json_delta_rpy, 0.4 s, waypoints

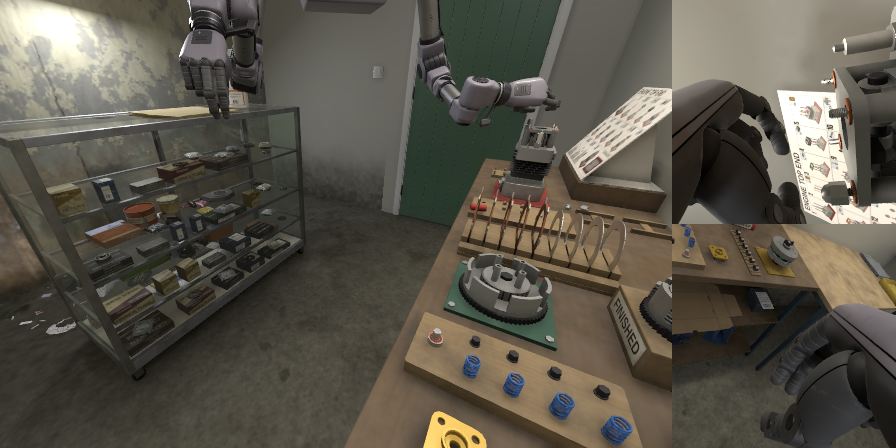R 430 -316 1087, 0 0 -100, 100 0 0, 24, tips 15 27 124, 22 66 126, 5 66 125, -11 41 66, -27 38 60. L 254 568 1067, -35 87 -34, -83 -46 -32, 13, tips 16 -27 108, 23 -66 109, 5 -43 74, -11 -40 66, -27 -37 59. Base. Camera 1049 -196 1143, -88 15 -46, 17 99 1

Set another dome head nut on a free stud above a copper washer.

{"right": {"position": {"x": 0.3, "y": 0.2, "z": 0.1}, "thumb": {"thumb_x": 0.2, "thumb_y": -0.5, "thumb_z": 0.3}, "index": {"index_x": 0.1, "index_y": -0.1, "index_z": 0.0}, "middle": {"middle_x": 0.0, "middle_y": 0.6, "middle_z": -0.7}, "ring": {"ring_x": -0.2, "ring_y": 0.0, "ring_z": 0.1}, "little": {"little_x": -0.3, "little_y": 0.0, "little_z": -0.8}}, "left": {"position": {"x": 34.6, "y": 13.3, "z": 1.4}, "rotation": {"roll": -18.1, "pitch": -13.8, "yaw": 14.8}, "thumb": {"thumb_x": 0.1, "thumb_y": -0.1, "thumb_z": 0.0}, "index": {"index_x": 0.3, "index_y": 0.3, "index_z": 0.0}, "middle": {"middle_x": 0.0, "middle_y": 0.0, "middle_z": 0.1}, "ring": {"ring_x": -0.2, "ring_y": 0.0, "ring_z": 0.1}, "little": {"little_x": -0.5, "little_y": -0.8, "little_z": -0.4}}, "base": {"forward": 0.0, "left": 0.1, "turn_left": 0.0}}
